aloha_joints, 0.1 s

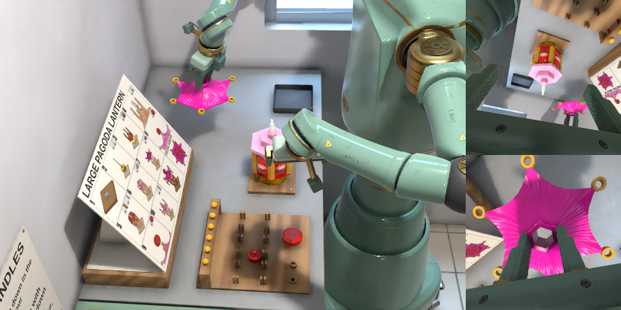R joints 93 30 -105 96 -136 94 77, 512 -161 204, 22 -16 -96, -57 -82 0, 33. L joints 88 87 -89 130 135 -79 -33, 317 268 297, -1 -53 -85, 100 -4 1, 110. Torso joints 421. Base. Camera 475 1182 1220, -2 -72 -70, -100 7 -5
[1.542, 1.522, -1.551, 2.264, 2.359, -1.373, -0.583, 1.00, 1.618, 0.516, -1.829, 1.667, -2.376, 1.642, 1.335, 0.30, 0.421, 0.000, 0.000, 0.000]

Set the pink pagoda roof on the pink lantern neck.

[1.542, 1.523, -1.551, 2.264, 2.359, -1.373, -0.583, 1.00, 1.653, 0.454, -1.808, 1.782, -2.384, 1.739, 1.460, 0.00, 0.421, 0.000, 0.000, 0.000]
